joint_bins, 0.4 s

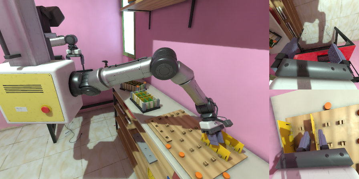R joints 36 120 -108 78 99 -47 -63, -112 -848 74, -52 -23 -82, -41 91 0, 26. L joints 113 19 -87 99 113 -97 82, 449 12 336, 0 0 -100, 0 100 0, 94. Torso joints 218. Base. Camera -563 -456 557, 91 0 -41, 0 -100 -1

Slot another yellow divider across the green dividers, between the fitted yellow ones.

128 128 128 128 128 128 128 5 128 128 128 128 128 128 128 255 128 128 128 128
